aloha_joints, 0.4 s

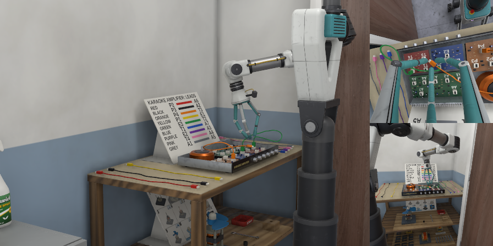R joints 65 64 -81 104 80 -95 -10, 457 -424 948, -25 -11 -96, 61 75 -25, 23, tips 0 -18 199, 16 9 200, -15 9 199. Torso joints 496. Base. Camera -606 1649 1345, 55 -82 -15, -83 -56 0
[1.143, 1.123, -1.422, 1.817, 1.404, -1.655, -0.177, 0.13, 0.000, -0.018, 0.199, 0.016, 0.009, 0.200, -0.015, 0.009, 0.199, 0.496, 0.000, 0.000, 0.000]

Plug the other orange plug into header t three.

[1.161, 0.895, -1.485, 1.492, 1.444, -1.851, -0.273, 0.13, 0.000, -0.017, 0.199, 0.016, 0.009, 0.200, -0.015, 0.009, 0.199, 0.496, 0.000, 0.000, 0.000]
